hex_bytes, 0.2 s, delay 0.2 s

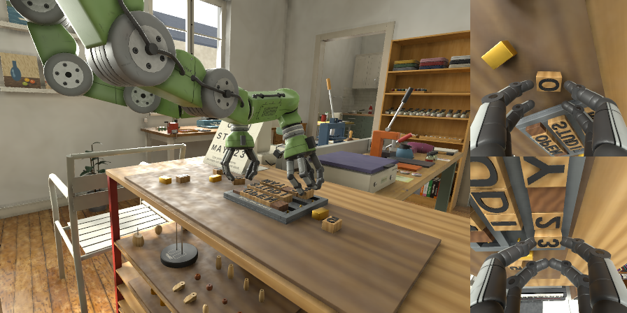R 221 228 701, 30 90 -32, 73 0 69, 34, tips 18 -25 146, 18 25 147, -18 7 142, -18 -7 141. L 25 244 849, 4 99 -17, 97 0 25, 46, tips 19 31 146, 18 -31 147, -18 -31 146, -18 30 146. Base. Camera 285, 1 20 98, 100 -3 0

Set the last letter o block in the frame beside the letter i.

82A804804800800800D8B8008008008008008008008008008008008008017F7809800800800A1F800800800800800800800800800800800800800800800
